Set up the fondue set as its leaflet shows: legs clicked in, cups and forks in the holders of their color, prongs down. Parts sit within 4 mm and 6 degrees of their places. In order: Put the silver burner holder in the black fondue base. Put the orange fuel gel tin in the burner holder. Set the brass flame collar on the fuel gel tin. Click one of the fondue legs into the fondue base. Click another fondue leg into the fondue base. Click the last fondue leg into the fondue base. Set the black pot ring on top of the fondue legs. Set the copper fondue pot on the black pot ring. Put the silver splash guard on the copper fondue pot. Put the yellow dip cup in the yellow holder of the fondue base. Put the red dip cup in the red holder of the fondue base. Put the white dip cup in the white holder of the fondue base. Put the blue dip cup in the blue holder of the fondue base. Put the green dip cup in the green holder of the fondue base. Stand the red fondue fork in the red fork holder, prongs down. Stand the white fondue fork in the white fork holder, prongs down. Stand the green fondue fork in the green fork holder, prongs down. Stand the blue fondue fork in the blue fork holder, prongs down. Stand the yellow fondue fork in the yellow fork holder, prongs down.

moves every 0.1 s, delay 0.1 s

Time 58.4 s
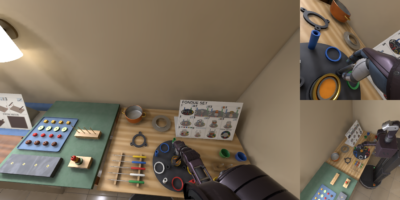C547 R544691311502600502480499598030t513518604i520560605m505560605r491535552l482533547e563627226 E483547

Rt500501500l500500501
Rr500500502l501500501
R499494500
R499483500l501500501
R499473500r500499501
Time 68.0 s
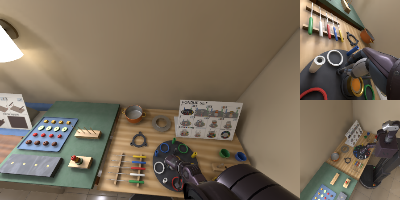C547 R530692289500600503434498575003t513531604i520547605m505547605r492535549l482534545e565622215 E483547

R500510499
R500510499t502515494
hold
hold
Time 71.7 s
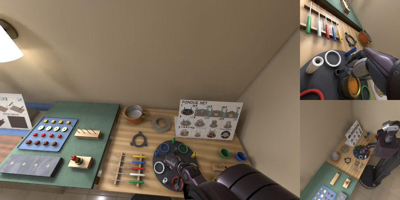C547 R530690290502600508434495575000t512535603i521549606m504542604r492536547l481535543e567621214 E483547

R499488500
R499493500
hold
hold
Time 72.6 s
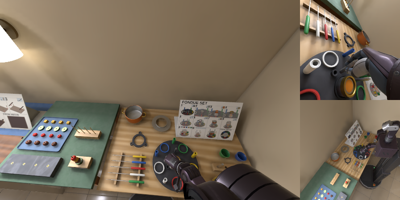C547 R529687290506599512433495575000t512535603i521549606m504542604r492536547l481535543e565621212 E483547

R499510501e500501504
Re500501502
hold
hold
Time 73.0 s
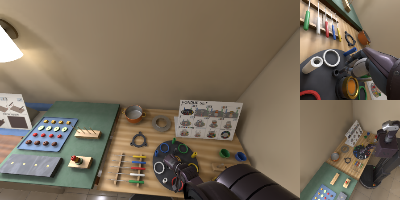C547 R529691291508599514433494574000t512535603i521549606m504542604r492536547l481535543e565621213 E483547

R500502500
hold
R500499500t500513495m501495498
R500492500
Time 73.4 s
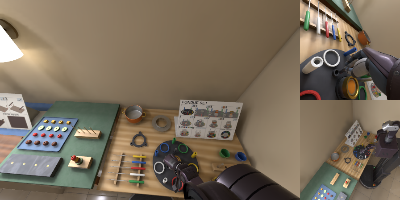C547 R529691291507599514433494574000t512535603i521549606m504542604r492536547l481535543e565621213 E483547

R499488500
R499487500
R499491500
hold
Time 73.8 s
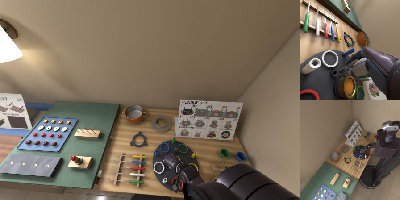C547 R529687290508599514433495575000t512535603i521550606m504542604r492536547l481535543e566620212 E483547

hold
hold
R499501501503500500500
R499503501505500500500
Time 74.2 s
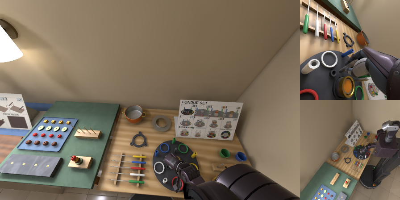C547 R529686291508599514433495574000t512535603i521550606m504542604r492536547l481535543e566620211 E483547

R499507501505500499500
R499510501503500499500
R499511501502500500500
R499510500
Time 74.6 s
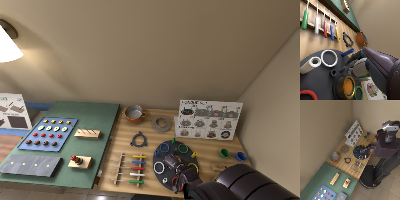C547 R529689291508598519433491574000t512535603i521550606m504542604r492536547l481535543e565620211 E483547

hold
hold
hold
R499504501
R499507501i498489496m500495497
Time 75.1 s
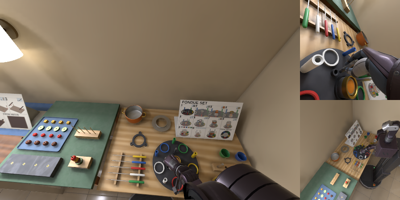C547 R529691291508598520433490574000t512535603i521550606m504542604r492536547l481535543e565620212 E483547

R500509500
R500509500
R500509500
R499508500
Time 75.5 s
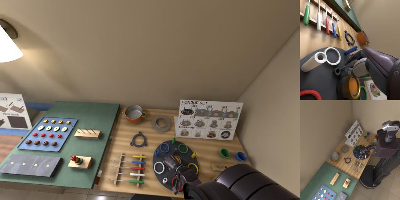C547 R530693291508598520433490574000t512535603i522549606m505543604r492536547l481535543e565621213 E483547

R500507499
hold
R501502501t503514494i495488496m500495497
R501499501
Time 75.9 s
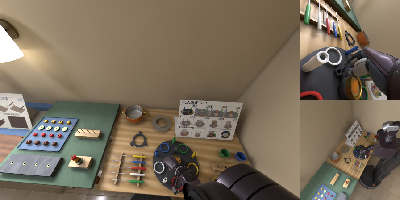C547 R530695291507598521433489574000t511536603i523549606m504542603r492536547l481535543e566621214 E483547

R500496501
R499494501
R498492500
R498492500
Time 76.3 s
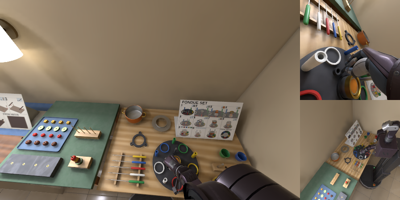C547 R530694291508598520433490574000t512536603i522551607m504541603r492536547l481535543e565621213 E483547

R499492500
R499493501
Rt501513495m500496499
hold
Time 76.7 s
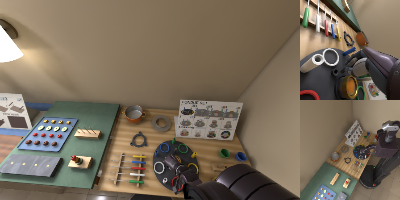C547 R530691291508598520433490574000t512536603i521551607m504541603r492536547l481535543e566620212 E483547

hold
hold
R499493501
R499487501
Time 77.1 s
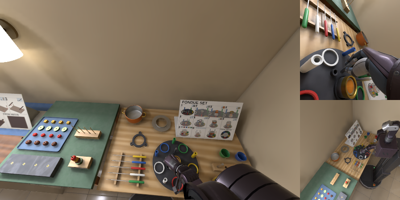C547 R530690291508598520433490574000t512536603i521551607m504541604r492536547l481535543e566620212 E483547

R499485500
R499489500t500513494
R499494500
hold
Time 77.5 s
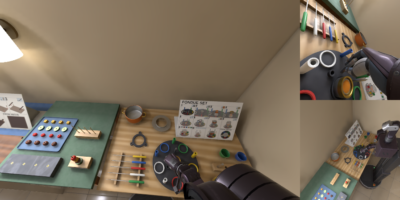C547 R530686291508598520433490574000t512536603i521551607m504541604r492536547l481535543e566619210 E483547

hold
hold
R497507500499500500500
R496513500498500500500
R496515500
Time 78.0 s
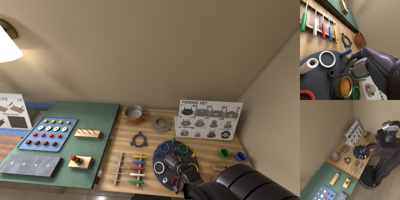C547 R529686291508598520433490574000t512536603i521551607m504541604r492536547l481535543e566619210 E483547

R498512500
R499507500
Rt499513494
hold
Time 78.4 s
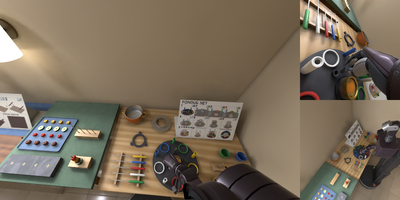C547 R529691291508598518433491574000t512536603i521551607m504541604r492536547l481535543e565621212 E483547

hold
R499502500
R499505500
R499508500
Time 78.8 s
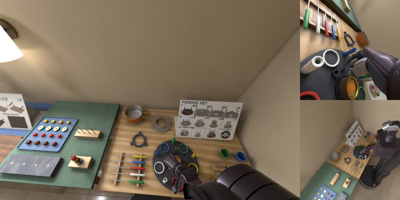C547 R529691291508598518433491574000t512536603i521551607m504541604r492536547l481535543e565621212 E483547

R499508500
R499508500
R500507500
R500507500
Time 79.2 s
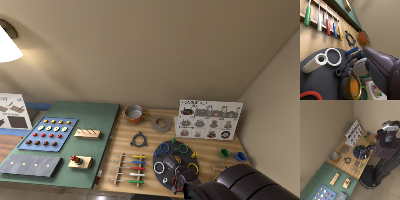C547 R529694291508598518433491574000t512536603i521551607m504541604r492536547l481535543e565621213 E483547

R500507499t498513495m500497498
R500507500
hold
R501503500
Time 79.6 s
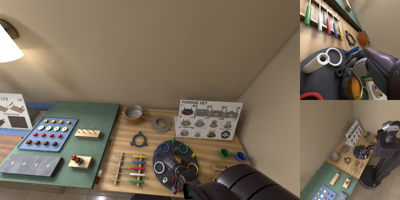C547 R529695291507598519434490574000t512536603i521550607m504540603r492536547l481535543e566622214 E483547

R501499500t498512495i497488496m500496498e497500498
R500496501
R499493501
R498491501
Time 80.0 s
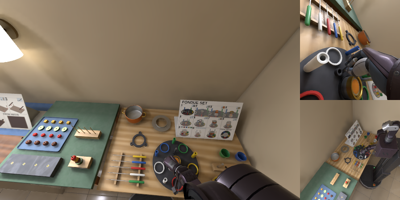C547 R529695291508598518433491574000t511536603i521550607m504541603r492536547l481535543e565621213 E483547

R498491500
R498492501
R498493501
hold
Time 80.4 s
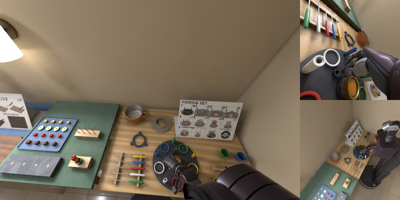C547 R529692291508598518433492574000t510536603i521550607m504541603r492536547l481535543e565621212 E483547

hold
hold
R499493501
R499487501
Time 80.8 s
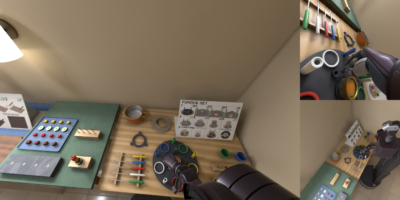C547 R529690291508598518433491574000t510536603i521550607m504541603r492536547l481535543e564621212 E483547

R499485500
R499489500
R499494500
hold
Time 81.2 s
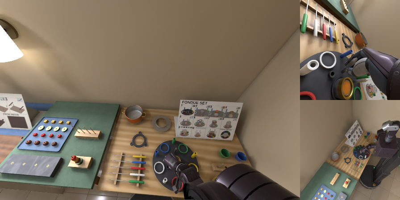C547 R529685291508598518433491574000t510536603i521550607m504541603r492536547l481535543e565620210 E483547

hold
R500500500496500503500
R502502498493500507500
R504504497489499511500
R505507497487499513500
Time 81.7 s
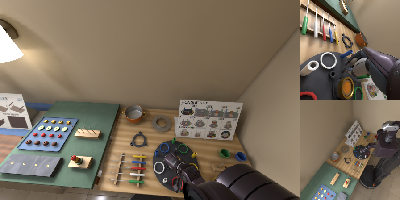C547 R529685291506599516434492574000t510536603i521550607m504541603r492536547l481535543e568619212 E483547

R505507498486500512500
R504507499488500511500
R502505499491500508500
R500503500494500506500
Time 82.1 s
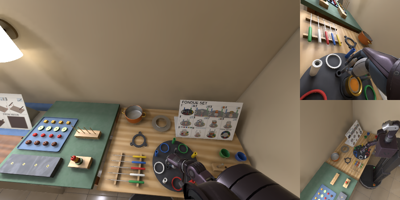C547 R530688289488599497435494575000t510536603i521550607m504541603r492536547l481535543e579617221 E483547

R499501500
hold
hold
R499507500e497503501
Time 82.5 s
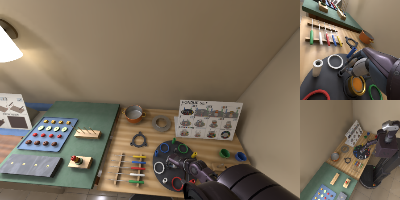C547 R531689288482598492435494576000t510536603i521550607m504541603r492536547l481535543e583616225 E483547

R499513500499500500500e496504504
R499515500
R499511501
R499507500
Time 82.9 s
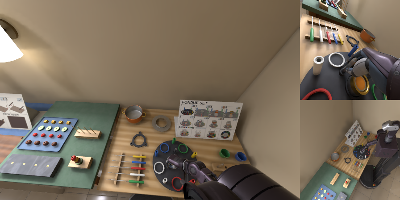C547 R531693288482598491435495576000t510536603i521550607m504541603r492536547l481535543e582617226 E483547

hold
hold
R499503499
R499506499
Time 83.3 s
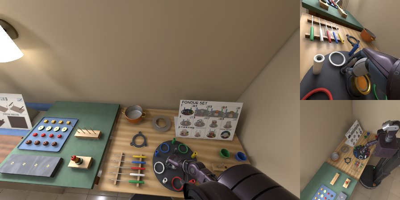C547 R531694288482598492435495576000t510536603i521550607m504541603r492536547l481535543e581617227 E483547

R499508499
R499510499
R499510499t504513494
R499509499
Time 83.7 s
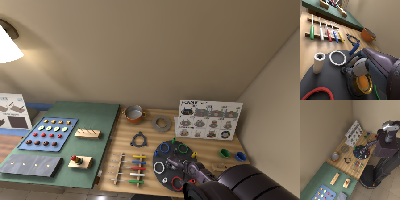C547 R531696288482598492435494576000t510536603i522550607m504540603r492536547l481535543e581618228 E483547

Rt502513494
Ri497488496
R499501500
R499498500
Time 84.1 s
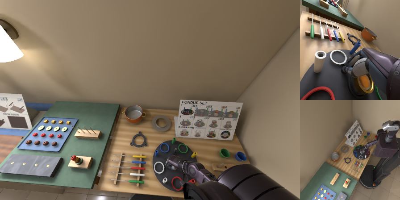C547 R531697288482598492435494576000t512537603i522549606m504540602r492536547l481535543e581618229 E483547

R498495501
R498493501
R497492501
R497493501
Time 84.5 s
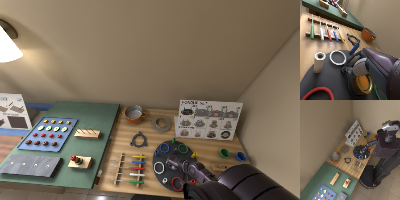C547 R531696288483598491435495576000t512537603i522549606m504540603r492536547l481535543e581618227 E483547

hold
R498498501
hold
hold
